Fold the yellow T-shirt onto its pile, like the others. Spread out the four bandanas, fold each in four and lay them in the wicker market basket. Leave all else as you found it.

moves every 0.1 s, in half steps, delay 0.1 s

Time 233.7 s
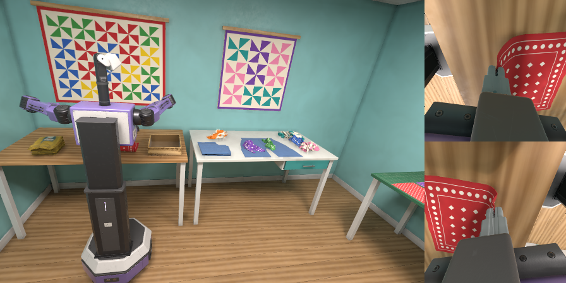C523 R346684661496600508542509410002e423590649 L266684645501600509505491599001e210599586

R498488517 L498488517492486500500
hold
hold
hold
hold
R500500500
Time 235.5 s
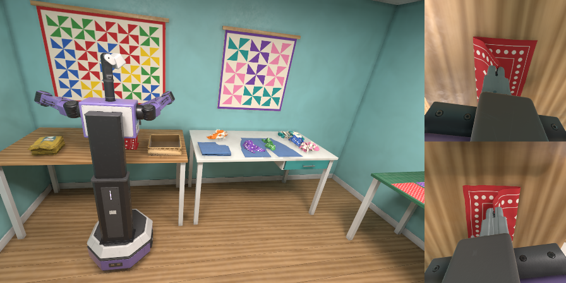C523 R341683695498600505536505407002e417590680 L261683679501600505499495600001e206598619

hold
hold
L500500500
hold
hold
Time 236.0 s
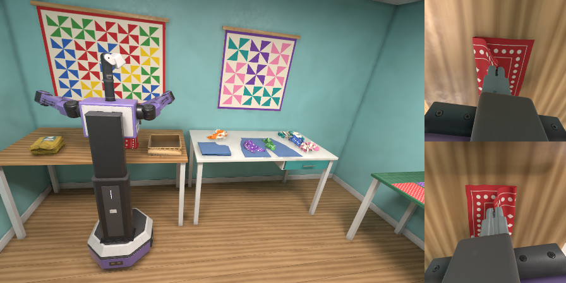C523 R341682694498600506536506407002e416590681 L261682679501600506499494600001e206598620

hold
hold
hold
hold
R499506504496506499500 L498506509496494499500
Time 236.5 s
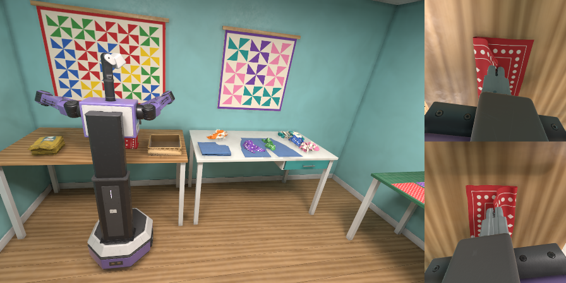C523 R341682695498600505536506407002e416590681 L261682679501600505499495600001e206598620

R496510507493514498500 L496510516492486500500
R494520510487524497500 L494520526487476499500
R491526515484532496500 L492526535485470500500
R493536520483536496500 L492534541483466498500
R492538525483536496500 L492538541483466498500
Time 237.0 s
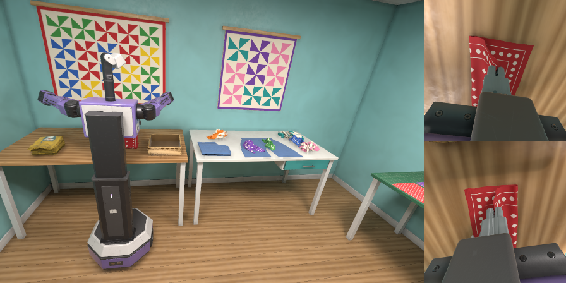C523 R340685696500600499525499403002e414593683 L260685683501600499487501599001e208598626

R492544527483530498500 L492544541485468498500
R493548529485526498500 L492548541487472497500
R496552532487524499500 L491552539488476495500
R494554534490522501500 L491554537490478494500
R494556533488522501500 L493556537490478494500
